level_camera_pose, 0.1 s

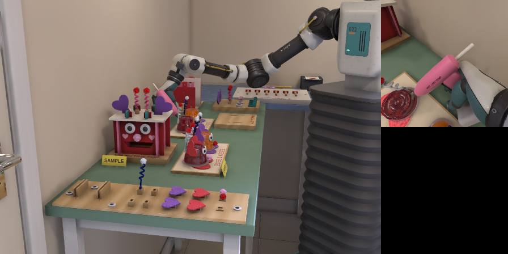R -100 382 1560, 16 94 -30, -99 14 -10, 7, tips -16 10 117, 19 31 88, 5 33 88, -8 22 72, -19 34 97. Base. Camera 434, 0 27 96, 100 0 0
R475596640516594470401514490007t500500500i500500500m500500500r500500500l500500500 B500500500

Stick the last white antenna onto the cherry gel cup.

R474597640517594470401514490004i500500496m500496491r500502496l501500500
